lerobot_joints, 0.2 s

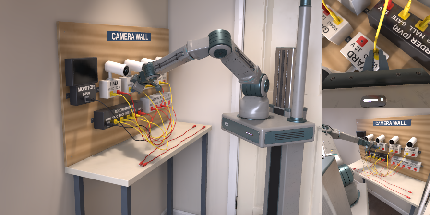R joints -33 56 -68 102 -19 23 35, 595 -297 297, 15 -87 -46, 52 47 -72, 11. Torso joints 538. Base. Camera 1077 1417 542, -34 -92 -19, -94 35 0
{"j1.pos": -32.9, "j2.pos": 56.1, "j3.pos": -68.1, "j4.pos": 102.1, "j5.pos": -19.3, "j6.pos": 22.7, "j7.pos": 34.6, "grip.pos": 10, "t1.pos": 538.3, "forward.pos": 0.0, "left.pos": 0.0, "turn_left.pos": 0.0}

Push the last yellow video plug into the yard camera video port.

{"j1.pos": -31.2, "j2.pos": 56.6, "j3.pos": -67.5, "j4.pos": 100.2, "j5.pos": -19.3, "j6.pos": 22.3, "j7.pos": 34.2, "grip.pos": 0, "t1.pos": 538.3, "forward.pos": -0.1, "left.pos": 0.0, "turn_left.pos": 0.0}
